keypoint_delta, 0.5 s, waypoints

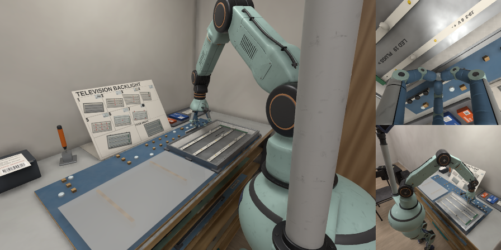R 62 389 954, 0 100 0, -97 0 24, 11, tips 0 -13 132, 12 7 132, -12 6 132. Base. Camera 440, 1 37 93, 100 -1 0

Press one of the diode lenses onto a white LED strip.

R593503529490500504511500498t500506496i492496495m507496495 B500500500
